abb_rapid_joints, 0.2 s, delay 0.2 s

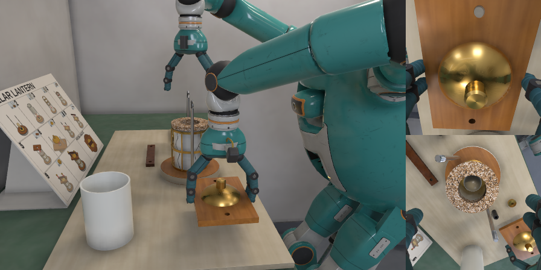R joints 139 43 -90 86 -61 88 99, 484 -2 262, 0 -1 -100, -87 49 0, 120, tips 0 -69 146, 12 68 147, -12 68 147. L joints 117 84 -101 119 -82 70 57, 441 265 85, -1 0 -100, 100 1 -1, 106, tips 0 64 146, 12 -60 146, -12 -60 147. Torso joints 408. Base. Camera 549 830 403, -11 -94 -31, -99 11 1
T_ROB_R: MoveAbsJ [138.7,42.6,-90.0,86.0,-61.3,88.1,99.4], vmax, fine, tool0;
T_ROB_R: g_MoveTo 120.0;
T_ROB_R: Set_thumb [0.0,-69.3,145.8];
T_ROB_R: Set_index [11.5,67.7,146.6];
T_ROB_R: Set_middle [-11.5,67.9,146.8];
T_ROB_L: MoveAbsJ [117.5,83.8,-100.7,119.2,-82.2,70.4,57.4], vmax, fine, tool0;
T_ROB_L: g_MoveTo 106.5;
T_ROB_L: Set_thumb [0.0,63.8,145.8];
T_ROB_L: Set_index [11.5,-59.7,146.5];
T_ROB_L: Set_middle [-11.5,-59.8,146.9];
Set_torso [408.5];
Set_base [0.0,0.0,0.0];

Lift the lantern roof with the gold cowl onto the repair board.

T_ROB_R: MoveAbsJ [138.6,42.6,-90.1,86.0,-61.3,88.1,99.4], vmax, fine, tool0;
T_ROB_R: g_MoveTo 119.9;
T_ROB_R: Set_thumb [0.0,-69.2,145.8];
T_ROB_R: Set_index [11.5,68.0,147.0];
T_ROB_R: Set_middle [-11.5,68.3,146.7];
T_ROB_L: MoveAbsJ [112.3,82.3,-104.9,118.2,-88.3,63.2,58.0], vmax, fine, tool0;
T_ROB_L: g_MoveTo 91.4;
T_ROB_L: Set_thumb [0.0,44.5,147.5];
T_ROB_L: Set_index [11.5,-43.8,147.7];
T_ROB_L: Set_middle [-11.5,-44.9,148.2];
